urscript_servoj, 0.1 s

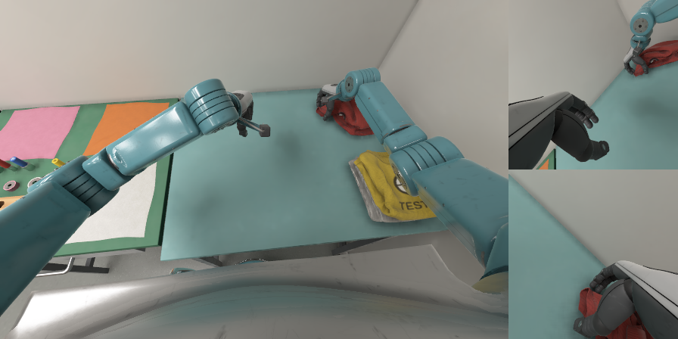R joints 54 23 -27 52 31 -54 6, 670 -328 17, 0 0 -100, 100 -1 0, 59, tips 15 10 124, 21 84 125, 4 84 125. L joints 59 14 -64 109 18 -87 58, 503 -23 152, 14 -9 -99, -95 25 -16, 36, tips 15 -21 124, 21 -73 125, 4 -73 125. Torso joints 308. Base. Head -6 60. Camera 134 -7 546, 50 -5 -87, -10 -99 0
servoj([0.9341, 0.4099, -0.4708, 0.9013, 0.5485, -0.9413, 0.1062]) # right
rq_move(97) # right
set_thumb([0.015, 0.010, 0.124]) # right
set_index([0.021, 0.084, 0.125]) # right
set_middle([0.004, 0.084, 0.125]) # right
servoj([1.0309, 0.2430, -1.1191, 1.8982, 0.3101, -1.5234, 1.0089]) # left
rq_move(158) # left
set_thumb([0.015, -0.021, 0.124]) # left
set_index([0.021, -0.073, 0.125]) # left
set_middle([0.004, -0.073, 0.125]) # left
set_torso([0.308])
set_base([0.000, 0.000, 0.0000])
set_head([-0.1052, 1.0485])

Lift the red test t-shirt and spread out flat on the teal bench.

servoj([0.9341, 0.4060, -0.4715, 0.8881, 0.5487, -0.9305, 0.1015]) # right
set_middle([0.004, 0.083, 0.125]) # right
set_thumb([0.015, -0.020, 0.125]) # left
set_base([0.000, 0.000, 0.0001])
